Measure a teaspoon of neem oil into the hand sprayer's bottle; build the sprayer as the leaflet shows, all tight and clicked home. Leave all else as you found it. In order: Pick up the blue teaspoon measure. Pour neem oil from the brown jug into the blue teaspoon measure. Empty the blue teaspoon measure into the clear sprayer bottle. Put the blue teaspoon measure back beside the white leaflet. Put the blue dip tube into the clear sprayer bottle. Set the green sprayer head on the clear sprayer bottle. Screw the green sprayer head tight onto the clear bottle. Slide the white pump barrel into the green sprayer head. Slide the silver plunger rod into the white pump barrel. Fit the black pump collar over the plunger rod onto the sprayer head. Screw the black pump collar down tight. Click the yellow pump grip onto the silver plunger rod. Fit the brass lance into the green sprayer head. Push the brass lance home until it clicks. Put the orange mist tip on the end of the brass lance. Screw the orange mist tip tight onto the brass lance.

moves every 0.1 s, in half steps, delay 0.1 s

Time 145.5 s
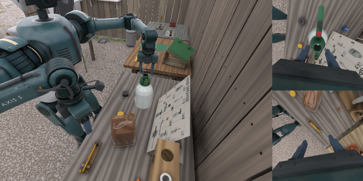C542 R456605317500600500572500431073e389565283 L517620419499600500600501499054e490570488

L500500500501386501500
L500500500501386501500
L500500500501386501500
L500500500501386501500
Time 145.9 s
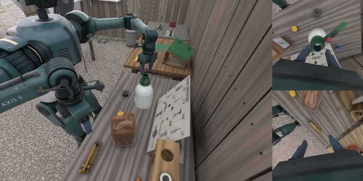C542 R456605317500600500572500431073e389565283 L517620419499600500569501573054e490569488

L500500500503384500500
L500500500503384500500
L500500500500386500500
L500500500500388500500
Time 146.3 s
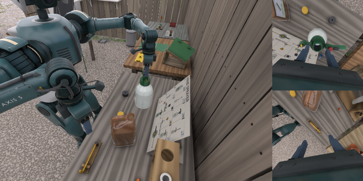C542 R456605317500600500572500431073e389565283 L517620419499600500493500600054e490569488

L500500500501388501500
L500500500501386501500e501492496
L500500500501386501500
L500500500501386501500
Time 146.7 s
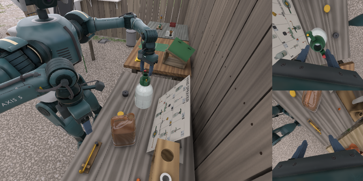C542 R456605317500600500572500431073e389565283 L517620419499600500422500563054e490568488

L500502500501394501500
L500500500501432501500
L500502500500474500500
L500518500
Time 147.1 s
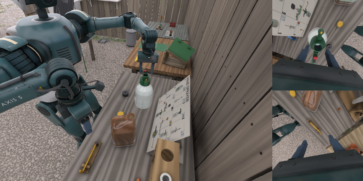C542 R456605317500600500572500431073e389565283 L517620419499600500400499498054e490568488

L500536500
L500542500
L500536500
L500526500
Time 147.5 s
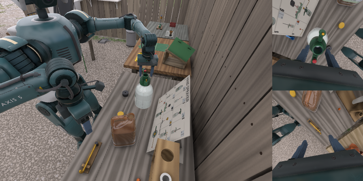C542 R456605317500600500572500431073e389565283 L517626418499600499400499496054e490570488

L500518500
hold
L500504500
L500500500500500500460
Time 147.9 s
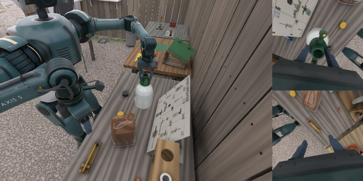C542 R456605317500600500572500431073e389565283 L517630419499600500400499496054e490572488

L500500500500500500460
L500498500500500500460
L500500500500500500460
L500500500500500500490
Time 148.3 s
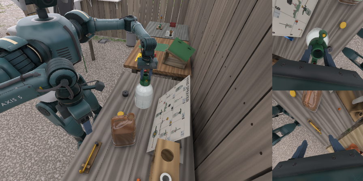C542 R456605317500600500572500431073e389565283 L516630418499600500400499496038e490572488

L500500500500500500490
L500500500500500500490
hold
hold
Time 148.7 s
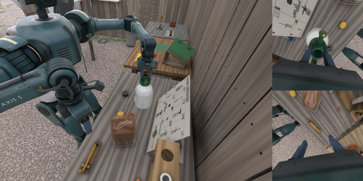C542 R456605317500600500572500431073e389565283 L516630418500600499400500496038e490572488

hold
hold
hold
L500500500500510500500
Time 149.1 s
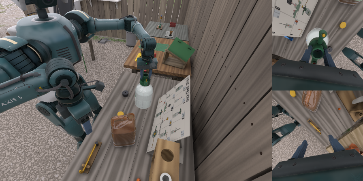C542 R456605317500600500572500431073e389565283 L516630418500600499400500496037e490572488

L500504500500544500500
L501508499500578500500
L501512499499596499500
L501512499499600499500
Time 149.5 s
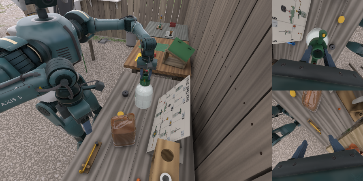C542 R456605317500600500572500431073e389565283 L516630418499600500403499525037e490573488

L501512499499600499500
L501512499499600499500
L501510499497600500500
L501510499497600500500
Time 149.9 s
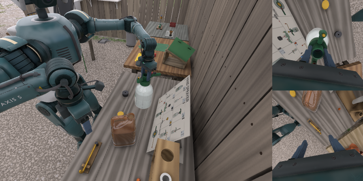C542 R455605317500600500572500431073e389565283 L517630418499600500443499582037e490573488

L501512499497600500500
L501512499497600500500
L501510499496600499500
L500510500496600502500
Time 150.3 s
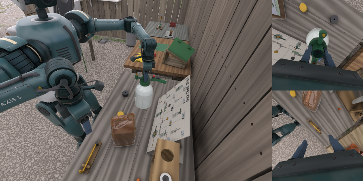C542 R455605317500600500572500431073e389565283 L517631418500600501511499599037e490574487

L500510500496600502500
L500510500496600502500
L500510500496600502500
L500510500496600502500
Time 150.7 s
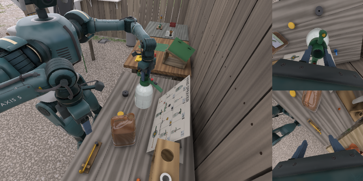C542 R455605317500600500572500431073e389565283 L517631418500600501573499568037e490574487

L500510500496600502500
L500510500496600502500
L500512500496602502500
L500510500497600503500
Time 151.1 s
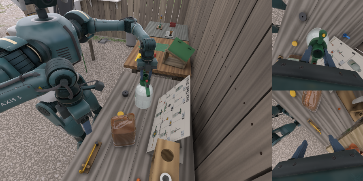C542 R455605317500600500572500431073e389565283 L516631418501600501600499503037e490575488

L500510500497600503500
L500512500497600503500
L500512500497600503500
L500512500499600501500
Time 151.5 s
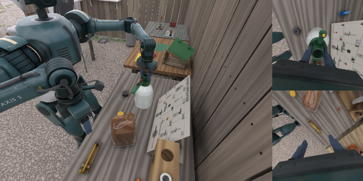C542 R455605317500600500572500431073e389565283 L516631418500600500578500437037e490575488

L500510500499600501500
L500512500499600501500
L500510500499600501500
L501510501499600501500
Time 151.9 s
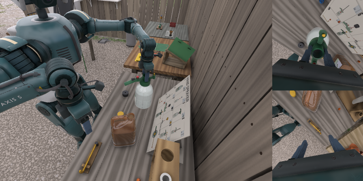C542 R455605317500600500572500431073e389565283 L516631418500600500517500401037e490575488

L500512500499600501500
L500512500499600501500
L500510500497598503500
L501510499497596503500
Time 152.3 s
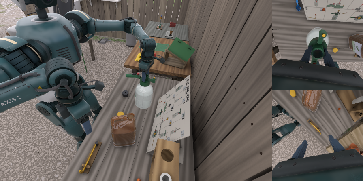C542 R455605317500600500572500431073e389565283 L516631418500600501448501414037e490575488

L501510499497564503500
L500510500497528503500
hold
hold
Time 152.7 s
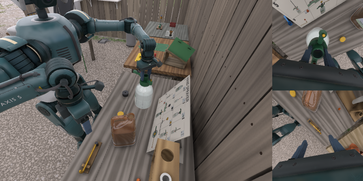C542 R455605317500600500572500431073e389565283 L516631419500600501416501446037e490576488

hold
hold
L501502499499500501500
L501504499499500501517
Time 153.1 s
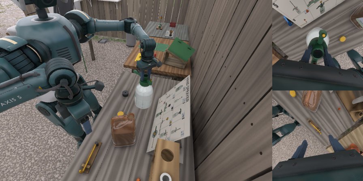C542 R455605317500600500572500431073e389565283 L516631419500600501415501447037e490576488

hold
hold
L500500500499500501500
L499496501
